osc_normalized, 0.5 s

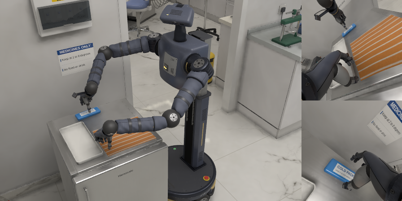R 579 -270 65, 0 -3 -100, 0 -100 3, 81, tips 15 -1 124, 24 94 126, 6 95 125, -10 40 66, -21 39 59. L 632 123 66, 0 -3 -100, 0 100 -3, 44, tips 15 -17 125, 24 -76 125, 6 -76 126, -10 -40 66, -21 -39 60. Base. Camera 1098 1313 1174, -45 -70 -55, -83 55 -3

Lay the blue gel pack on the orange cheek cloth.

[-0.012, 0.001, -0.085, 0.000, 0.000, -0.021, -0.69, 0.000, 0.000, 0.000, 0.000, 0.000, 0.000, 0.000, 0.000, 0.000, 0.000, 0.000, 0.000, 0.000, 0.000, 0.000, -0.006, -0.008, -0.035, 0.007, 0.000, 0.000, 0.10, 0.000, 0.000, 0.000, 0.000, 0.000, 0.000, 0.000, 0.000, 0.000, 0.000, 0.000, 0.000, 0.000, 0.000, 0.000, 0.000, 0.000, 0.000]
